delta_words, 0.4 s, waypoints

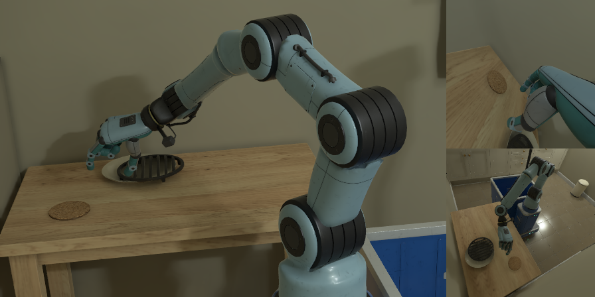R -317 672 1685, -34 89 31, -94 -30 -18, 47, tips 18 11 148, 18 100 149, 8 51 88, -12 48 78, -26 47 71. Camera 761, -2 35 93, 100 6 0

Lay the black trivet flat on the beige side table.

R right 100 up 10 away 60 tipnear 8 cw 11 tipleft 15 close 22t500515500i500482500m500500500r500500500l500499500
